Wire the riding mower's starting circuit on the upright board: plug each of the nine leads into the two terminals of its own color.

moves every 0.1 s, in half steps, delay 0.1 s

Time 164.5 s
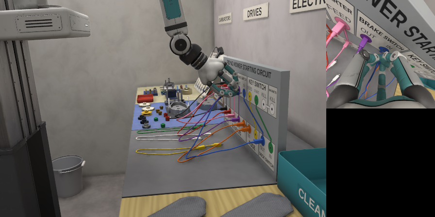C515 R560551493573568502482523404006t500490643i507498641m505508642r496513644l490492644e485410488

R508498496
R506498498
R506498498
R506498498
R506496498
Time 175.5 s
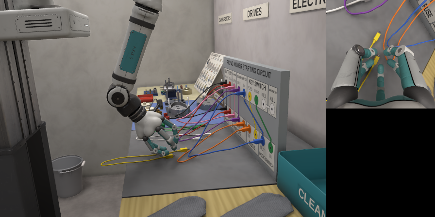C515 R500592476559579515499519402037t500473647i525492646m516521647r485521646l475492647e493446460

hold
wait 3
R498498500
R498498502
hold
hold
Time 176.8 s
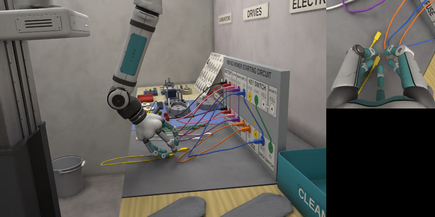C515 R500595476559579514498519402038t500473647i525491646m516521647r484521646l475492647e494449460

R498510498
R498506498
hold
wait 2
R500500500t500504500i498501501m498497500r501498501l502501501
R500502500t500508500i495502501m496494500r503495501l506502501
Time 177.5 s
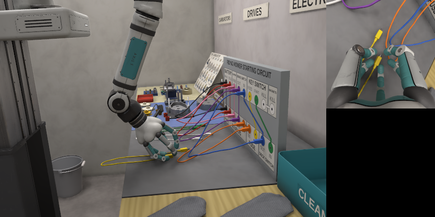C515 R500597476559579514498519402037t500473647i525491646m516521647r485521646l475492646e494451460

R500504500t500510500i491503500m494492500r505492500l509503500
R500506500t500506500i494502500m496496500r503496500l505502500
Rt500505500i494502500m496495500r500499500l500501500
R498502500t500503498i496502498m497496498r501496498l504503498
Rt500509495i488504493m492489493r506488493l512506493
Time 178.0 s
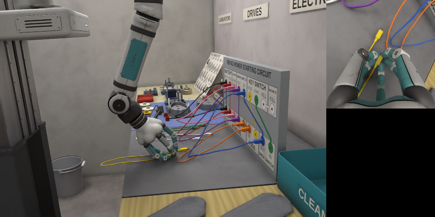C515 R500598476559579514498519402019t500483647i517494647m510514647r490516646l483492647e494452460

R498498500t500513491i481506487m489484487r511481487l520509487
R498482500t500512492i482506487m489485487r511481486l520510486
R498462500t500511492i484506487m490486487r510480485l520511484
R498444498t500512492i483506487m489485486r511479484l522513483
R498438498t500514491i481506485m488483484r512477482l523514481
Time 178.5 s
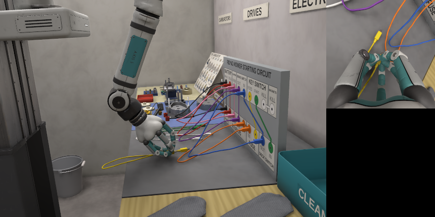C515 R500594476560579514498519402006t500490642i509497641m505507642r495513644l488492644e494448461

R498458500t500509495i487505491m492488490r508482488l518512487
Rt500508495i488504491r507483488l517511487
Rm492489491l517511488
Rt500507495i488504492m493490491r507483489l516510488
Rm493490492r507484489l516510489
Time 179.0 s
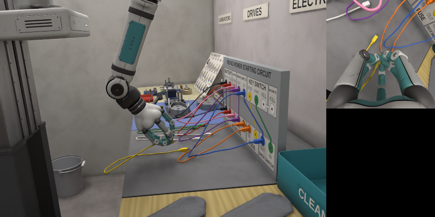C515 R500586476559579514498519402005t500491642i509497641m505507642r495513644l488492644e493440461

R500492494500502498500t500507496i489504492
R503474476
R508452456502504498500i488504492
R515436441502506496500
R524430433500506496500
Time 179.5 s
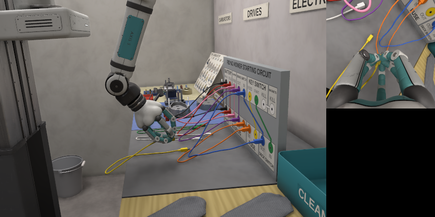C515 R501581471561578513497519402005t500490642i509497642m505507642r495513644l488492644e491434455

R540436434500508496500i489504493r506484490l515510489
R556444437500508496500t500506496m494491493r506485490
R563450441500506496500i490504493
R571456450500506496500r506485491l514510490
R578472470500508496500
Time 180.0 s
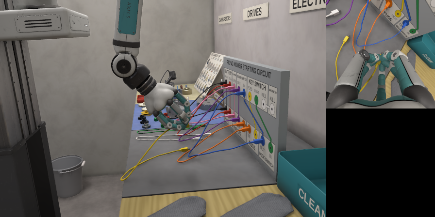C515 R516563452565576510491520402006t500490642i509497642m505507642r495513644l488492644e480413444

R582490494500508496500
R587508519500508496500t500507496i488504492m493490492r507484489l516510489
R590520535500508496500t500508495i487504491m492489491r508482488l517511488
R588528541500506496500t500509494i486505490m491488490r508481487l518511486
R580536538500506496500t500511493i484506488m490486488r510480485l521512484
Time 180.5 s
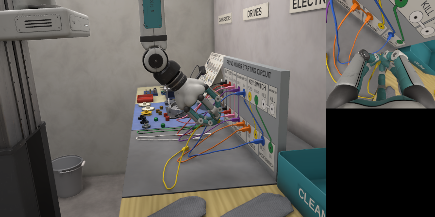C515 R540564455568574505484521403005t500491642i509497642m505507642r496513644l488492644e487418457

R568552536500508496500t500511492i483506487m489485487r510479484l521512483
R554562531500508496500
R547552525
R543534514498502498500
R532516506t500512492i482506486m489484485r511478482l522513482
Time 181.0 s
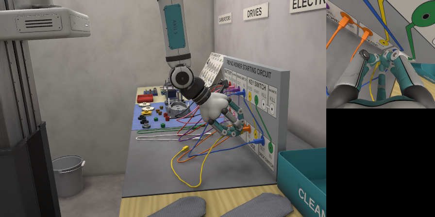C515 R557577463570572502480522405005t500491642i509497641m505507642r496513644l489492644e493432465

R518504501i481506485l523513481
R508496500t500507496i488504492m493490492r507484489l516510489
Rt500506496i489504492r506484489
hold
Rl515510489
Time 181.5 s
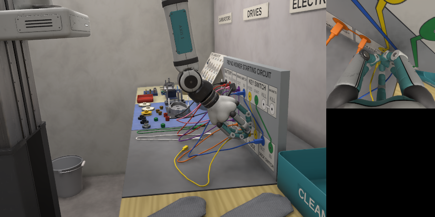C515 R562579464570572501480521404005t500491642i509497642m505507641r496513644l488492644e494435467

Ri489504493
hold
hold
Rm493491492
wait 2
R502498498502500498500
R504498498502500496500
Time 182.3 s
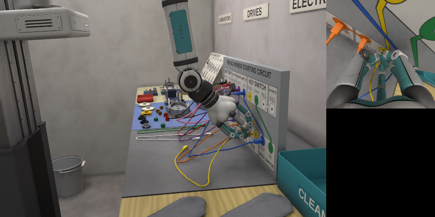C515 R562579464570571501480521404005t500491642i509497642m505507641r496513644l488492644e494436467

R506500500i488504492
R506500500
R508498500
R508496498
hold
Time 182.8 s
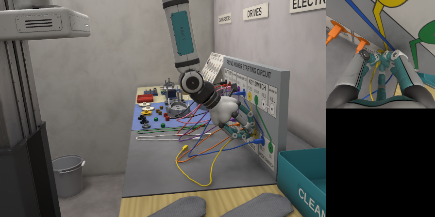C515 R564580465571571502480522405005t500491642i509497642m505507641r496513644l488492644e494437467

Rt500509494i486505490m492488490r508482487l518511486
R504498500t500511492i483506487m490486487r510479484l521512483
Rt500513491i481507485m488484485r511477481l523513481
Rt500516488i476508480m486480480r514473476l528515475
R504498500500500498500t500520484i471509473m483476473r517469469l533517468
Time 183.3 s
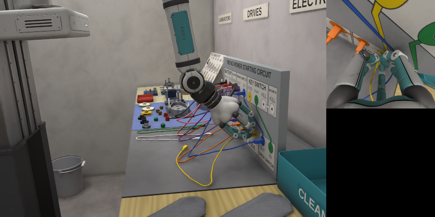C515 R564579464571571502480522405004t500492641i509497641m505507641r496513643l489492644e494437467

R504498500500500496500t500520484i471509472m482475472r518469468l533517467
R508498500500500494500
R510500501l533518467
R512498501500500494500i471509472
R512498501500500494500
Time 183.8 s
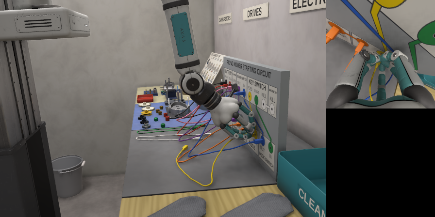C515 R565580464573568501480523405003t500492641i508497641m505507641r496512643l489492644e494438467

R514498501500500494500
R518498501
R520498501t500520484
R518498501
R520498501
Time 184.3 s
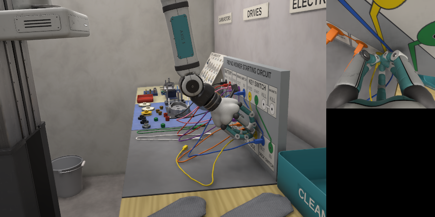C515 R566580464574567501480524405003t500492641i508498641m505507641r496512643l489492644e494439467

R522498501
R518496501501500490500
R514496501501500484500
R510494501499498488500
R508494500i471509472
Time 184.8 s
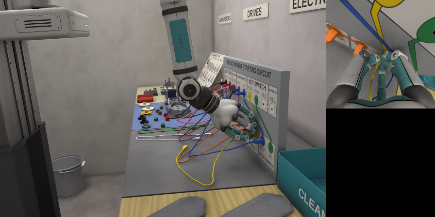C515 R566580464579561502482525405003t500493641i508498641m504507641r496512643l489492644e494442466

hold
R508494500500500498500
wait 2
R504494500t500510493i484505488m490486488r510482487l519510486
R500494500t500499500i499500500m500499500r500499500l501500500
R498494500i501500500m500501500r500501500l499500500
R500494500m500501500
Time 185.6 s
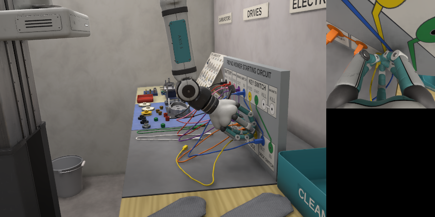C515 R566579464579561501482525405008t500490642i510497642m505508642r495515645l487491645e494442466

R500494500t500501499i500500499m500500499r500499499l500500499
R498494500t500500499i500500499m500500499
R496492500t500496500i504498500m503503500r498501499l497499500
R492490498t500489503i512496503m507509503r494504501l492500501
R482484497t500487504i516494504m508510504r492505501l491500501
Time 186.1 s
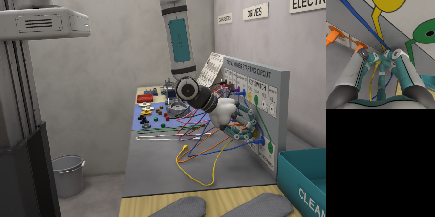C515 R565578464580560502483525405016t500486642i514496642m508512642r493517644l484490645e494440466

R474478499500498500500t500489504i517494505m507509504r493504502l492501502
R462476498500490502500t500493502i508497503r495503501l495501501
R454476496498480504500i501500501m503503501l497501501
R442476493496470506500m502502501
R434476494496466506500
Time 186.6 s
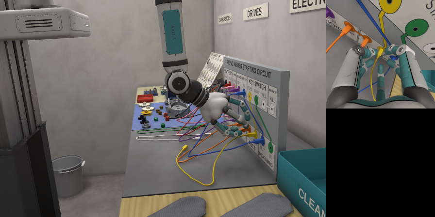C515 R554572464577563511496523403036t500474646i527491647m515521646r485522646l475492646e492432460

R430482498496464506500t500499500r499500500l499500500
R428490502496464508500
R428494504496464508500
R426496504496462508500
R426496504496462508500
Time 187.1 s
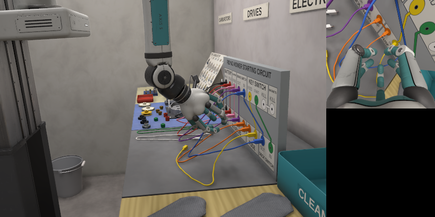C515 R534569465565568533528519406038t500473646i526492646m516521647r484521646l475492646e486425447

R428496506496464508500
R433500512496464506500
R437508521496464506500
R442516531496464508500
R446522541496464508500
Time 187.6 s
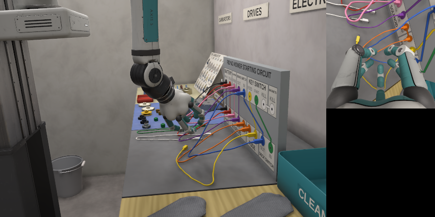C515 R516571470547574549557517420038t500473646i526492646m516521647r484521646l475492646e483423441

R449526545496464508500
R451526545496464508500
R456532540496468508500
R464542534498474506500
R479556521498482502500
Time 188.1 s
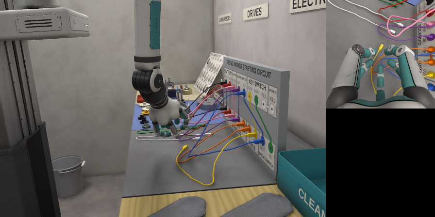C515 R503580481525578557577519440038t500473646i526492646m516521647r484521646l475492646e487430446

R491568512
R507558512500498502500
R521538519
R531516526
R536502532
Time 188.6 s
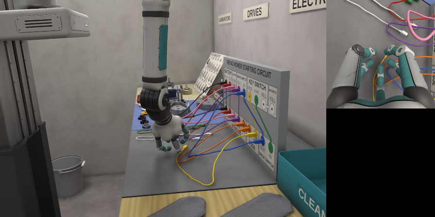C515 R506593486522579558580520443038t500473646i526492646m516521647r484521646l474492646e490442449

R538498532
R537498528
R525498519
R513498511
R504498504
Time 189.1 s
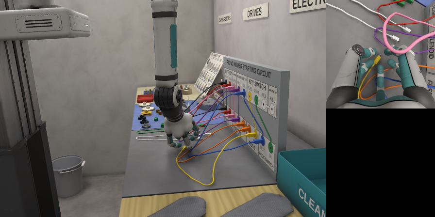C515 R515593493522579557580520443038t500473646i526492646m516521647r484521646l474492646e493442459

hold
hold
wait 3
R498504500500504498500
R496510500500508498500
R496514500
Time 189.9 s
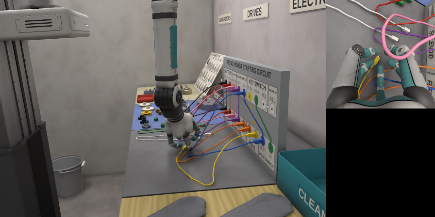C515 R515595493524579557578519440038t500473646i526492646m516521647r484521646l474492646e493444459

R498514500
R498510500
R500504500
hold
R498500500
Rr499501501
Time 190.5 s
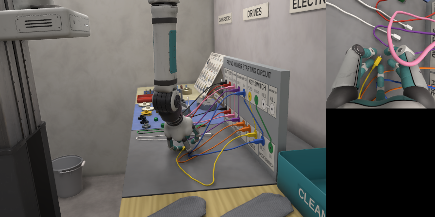C515 R515597493525579556578519440037t500473646i526492646m516521647r485521646l475492646e493446459

Rl499500501
Rt500501500i499500500m499499500r500500501l500501501
R498502500t500505500i496501500m497496500r502497500l504502500
R498504500t500508500i492502500m495493500r504494500l507503500
R498504500t500510500i490503500r505492500l504502500
R498504500t500504500i495502500r502496500l504502500
R498504500t500504500i495502500m497496500r498500500l499500500
Rt500503498i495502497m496495497r502494497l505503498
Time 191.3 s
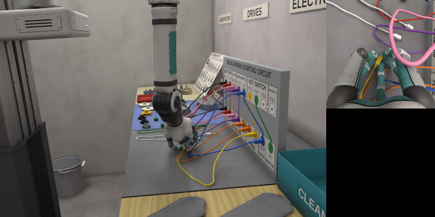C515 R515598493525579556578519440021t500482646i517494647m511515647r490516647l482493646e493447459

Rt500511494i485505491m490487491r508485491l515507492
R500498502t500518489i476508482m485479482r515476483l525510483
R498482502t500520487i474509479m484478479r516473477l529513477
R496462496t500516489i478507482m486481482r514475479l525514479
R483444473t500514490i479507484m487482483r513476480l524514480
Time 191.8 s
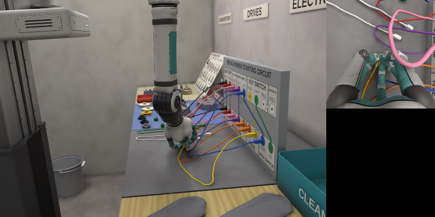C515 R515596494525579557578519440005t500491642i508497641m505507642r496513644l489492644e493443459

R473438452t500508494i486505490m491487489r508481487l517511487
R480458465t500507496i487504492m492488491r507483489l516510489
R493486488t500509494i485505490m490486489r509481486l518511487
R498498500t500511493i483505488m489485487r510479484l520512485
Ri484505488l519512485
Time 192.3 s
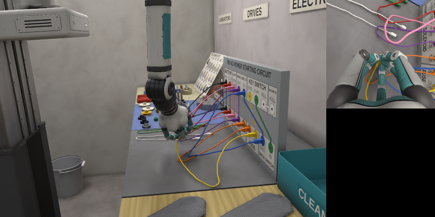C515 R511586487525579557578519440005t500490642i508497642m505507642r496513644l488492644e490435452

Rt500510494i485505489m490486488r509480486l519512486
R496490492500506500500t500512492i481506486m488483485r511477482l522513483
R495474480500514498500t500513491i481507485m488483484r512477481l523513482
R494458468502524498500
R492446462502530498500t500511493i483506488m489485487r510479485l520512485
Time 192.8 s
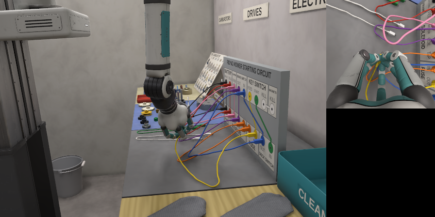C515 R511582484529578555573519434005t500491642i508497642m505507642r496513644l489492644e488430449

R498440462502532496500t500508494i486505490m491487489r508482487l517511487
R510438470502534496500
R523438479502534496500
R533438486502534498500
R537438488502534498500t500509495
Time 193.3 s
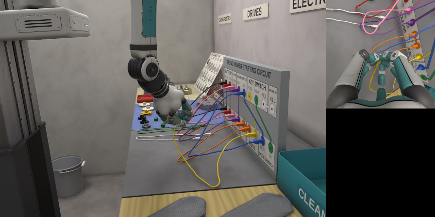C515 R515566475547576544549518415005t500490642i508497642m505507642r496513644l489492644e483415449

R539440490502534496500
R544446494502534496500
R554458503502534496500
R562466509502534496500
R565472512502534496500
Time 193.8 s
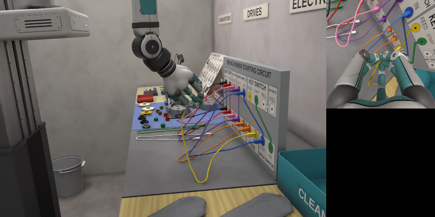C515 R528552474561574528520520404005t500490643i508497642m505507642r496513644l489492644e480404460

R567476512500534496500
R567482512500534496500t500510493i484505489m490486488r509480485l519511486
R565492514502534496500t500511493i483506488m489485487r510479484l520512485
R565506514502532496500t500513491i480507485m487483484r512476481l523513482
R562514509500526498500t500515489i478507482m486480481r514474478l525514479
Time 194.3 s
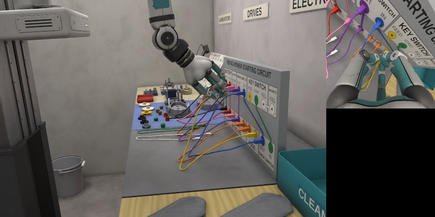C515 R548548477569572508489521403005t500491642i508497642m505507642r496513644l489492644e483404474

R558512507500518498500
R544506504500510498500
R526500499t500513491i481506485m487483484r511477481l522513482
R512496499t500510493i483506488m489485487r510479484l520512485
R504496498t500508494i486505490m491488489r508482487l517511487
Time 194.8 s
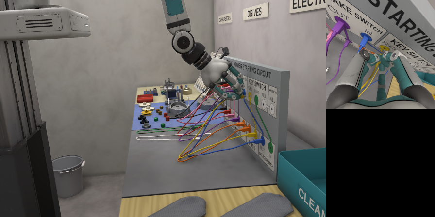C515 R560551479570571500478522405004t500491642i508497642m505507642r496512644l489492644e485409478

hold
hold
hold
hold
R496498496
hold
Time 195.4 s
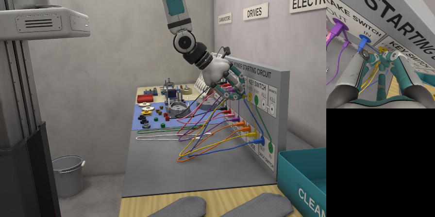C515 R560550478571571500478522405005t500490642i508497642m505507642r496513644l489492644e485409478

hold
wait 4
R504498500502504500500
R508498502
R508500502500502502500
R506500498
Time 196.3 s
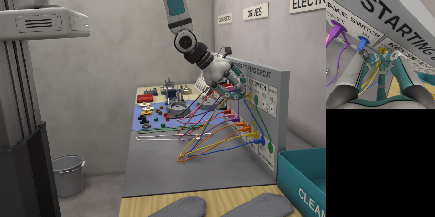C515 R562551479570571499476522405005t500490642i508497642m505507642r496513644l489492644e485409479

R508498498
R508498498
Rt500510494i485505489m490486488r510480485l518512486
Rt500512492i482506486m488484485r511478482l521513483
R502498498500500498500t500514490i479507483m487481482r513475479l524514480
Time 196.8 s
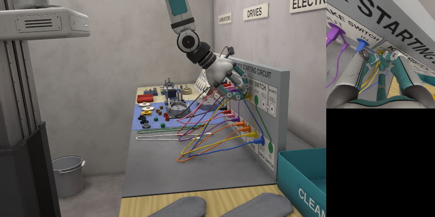C515 R563551479570572499476522405005t500490642i508497642m505507642r496513644l489492644e486410479

Rt500515490i478507482m486480481r514474478l525514479
hold
Rt500518487i474508477m484477476r516471473l529516473
R504498498t500521483i471510472m481474471r518468467l532517468
R504498498500500496500i470510471m481474470r518468466l533517467
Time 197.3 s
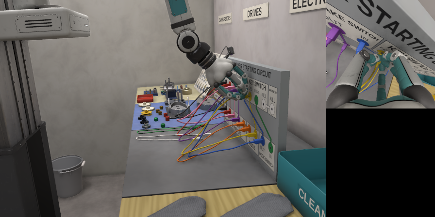C515 R563551479570571499476522405004t500492642i508498641m505507642r496512644l489492644e486410479

R506498498
R508498498500500496500
R510498499500500494500
R514500499500500492500
R516500499
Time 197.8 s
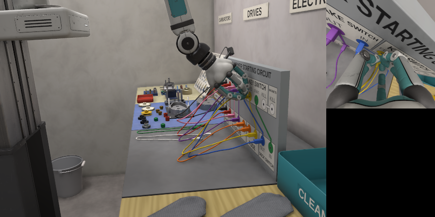C515 R564551479572570499476522405003t500492641i507498641m505507642r496512644l489492644e486411479

R518498499500500496500
R516498501
R516498501l533518467
R520498499
R522498499500500496500
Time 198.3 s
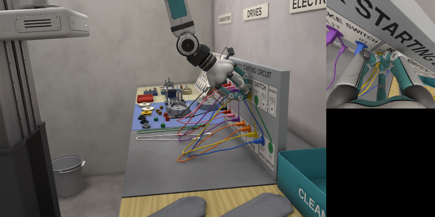C515 R565551479573568498477523406003t500492641i507498641m505507642r496512644l489492644e487412479

R516496499501500490500
R512496501501500484500
R510496501501500486500
R508496500
Rl533517467
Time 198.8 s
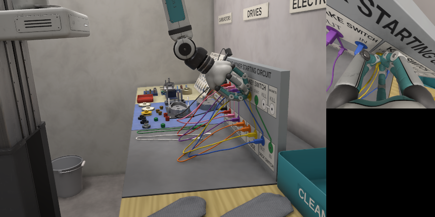C515 R565551479578563499478525406003t500493641i507498641m504507642r496512644l489492643e488414479

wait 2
R504494498t500517487i474508476m483476475r517471471l530515472
R500494500t500503496i489503491m493489490r507484487l515509488
R498494500t500487504i510496503m506508502r494503500l494502500
Rt500481505i518494505m511515505r489510503l486499503
R498492500r488510503l484499503
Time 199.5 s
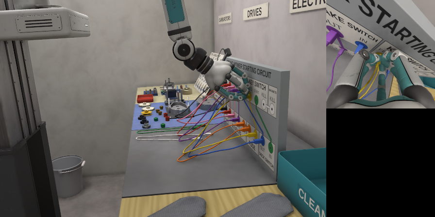C515 R565551479578562499479525406012t500486642i510496642m507509642r494515644l486491644e488413479

R498492498i517495506r488509503l485500503
R500490498t500497501i516494505r494504501l494500501
R496488498i517494505r499500500l500501500
R488482497i517494505r501498500
R478476497i515494505l502500500
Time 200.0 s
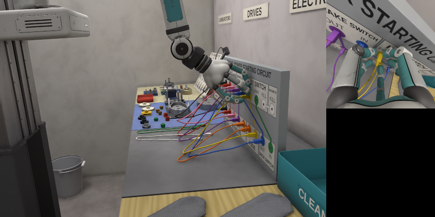C515 R563549479579562499479525406039t500473647i523493645m516522647r483524647l473492647e487411479

R462468496500500502500r501499500
R444466497500500506500i504498502
R430472504500498508500i494502499
R419482516500498508500i491503498
R418502532501498510500i492503497
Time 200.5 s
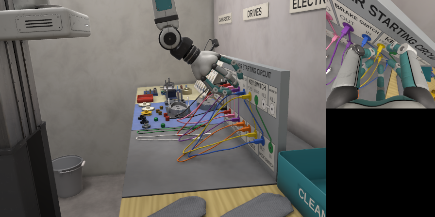C515 R549542479576565499478524405038t500473647i532489649m516522647r484522647l474492647e480400480

R420522544501498510500
R421532548500498508500i498501499
R421534550500498508500
R421534552499498510500
R423534552499498510500
